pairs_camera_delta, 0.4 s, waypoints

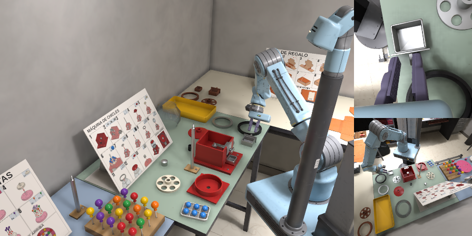R 366 53 1611, -30 95 -8, -88 -24 41, 19. Base. Camera 918, 0 -86 -50

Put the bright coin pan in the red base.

position x=+1 y=+30 z=+16 rotation rx=+0.4 ry=+0.7 rz=+0.3 | base forward=+0 left=+0 turn_left=+0.0
